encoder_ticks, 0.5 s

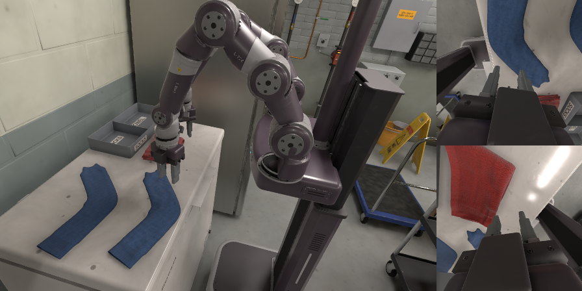R joints -16 35 16 98 -2 33 69, 443 -85 953, -4 -3 -100, -78 -62 5, 41. L joints 0 31 10 118 -1 23 76, 393 188 955, -4 1 -100, 96 -26 -4, 41. Torso joints 767. Base. Camera 149 768 1484, 14 -83 -54, -97 -23 10
1868,2449,2232,3161,2031,2427,2830,41,2046,2405,2167,3388,2037,2307,2912,41,767,0,0,2048

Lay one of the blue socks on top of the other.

1869,2447,2233,3164,2031,2425,2829,41,2044,2403,2168,3390,2036,2306,2914,41,767,40,135,2048
